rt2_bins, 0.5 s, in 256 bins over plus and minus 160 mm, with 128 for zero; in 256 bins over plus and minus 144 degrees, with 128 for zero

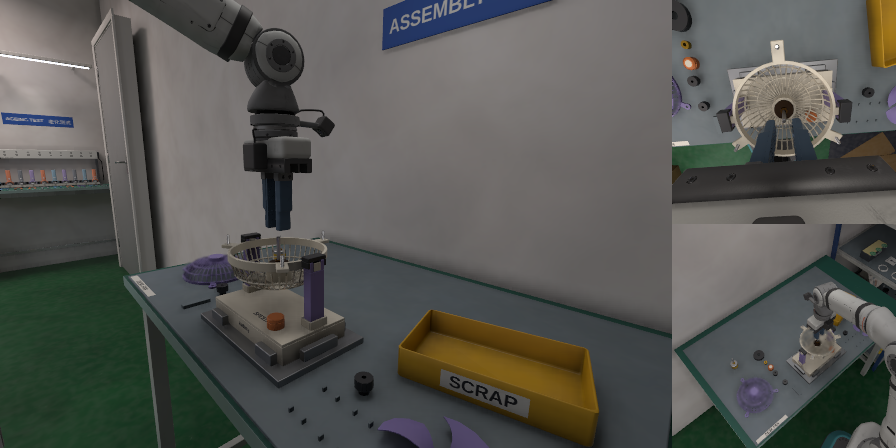R 467 -254 183, 0 0 -100, -26 -97 0, 20. Base. Camera 98 -593 275, 83 53 -19, 54 -84 1

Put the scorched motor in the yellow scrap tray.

0 129 128 105 128 128 128 210 128 128 128
